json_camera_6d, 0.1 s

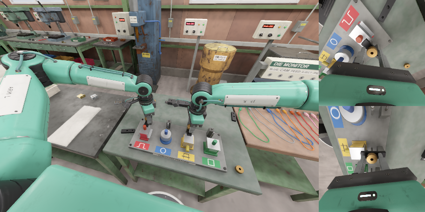R 159 105 541, 0 72 69, 5 -69 72, 40. L -64 66 581, 0 73 69, -36 -64 68, 40. Base. Camera 557, 0 -73 -69
{"right": {"position": [0.159, 0.105, 0.541], "rotation": [-0.999, -0.035, 0.040, 0.053, -0.691, 0.721], "gripper": 0.040}, "left": {"position": [-0.064, 0.066, 0.581], "rotation": [-0.934, 0.246, -0.261, -0.358, -0.642, 0.678], "gripper": 0.040}, "base": [0.000, 0.000, 0.000]}

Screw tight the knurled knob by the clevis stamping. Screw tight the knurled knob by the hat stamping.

{"right": {"position": [0.159, 0.105, 0.541], "rotation": [-0.982, 0.132, -0.135, -0.189, -0.678, 0.710], "gripper": 0.040}, "left": {"position": [-0.064, 0.067, 0.582], "rotation": [-0.820, 0.393, -0.416, -0.572, -0.563, 0.596], "gripper": 0.040}, "base": [0.000, 0.000, 0.000]}
